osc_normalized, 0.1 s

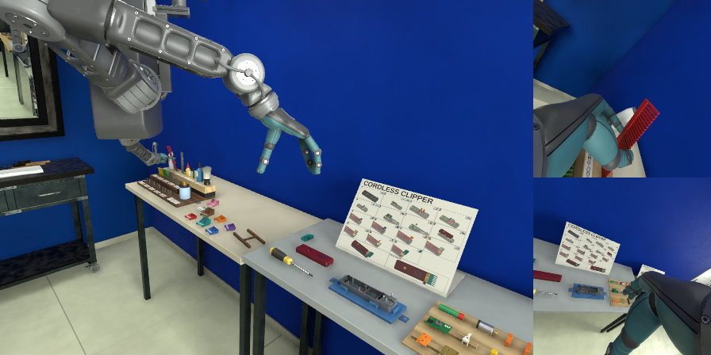R 392 -509 1341, 0 0 -100, 100 0 0, 96, tips 15 -12 123, 21 106 124, 4 106 125, -13 107 122. L 51 901 1019, 86 45 -23, 50 -85 18, 19, tips 14 -24 124, 15 -70 125, 6 -45 64, -10 -43 57. Base. Camera 190 -1182 1534, 21 93 -30, 98 -21 3

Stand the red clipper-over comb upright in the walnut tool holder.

[0.000, 0.000, 0.000, 0.000, 0.000, 0.000, -1.00, 0.000, 0.000, 0.000, 0.000, 0.000, 0.000, 0.000, 0.000, 0.000, 0.000, 0.000, 0.000, 0.011, 0.002, -0.005, -0.019, 0.041, -0.002, 0.91, 0.000, 0.000, 0.000, 0.000, 0.000, 0.000, 0.000, 0.000, 0.000, 0.000, 0.000, 0.000, 0.000, 0.000, 0.000]
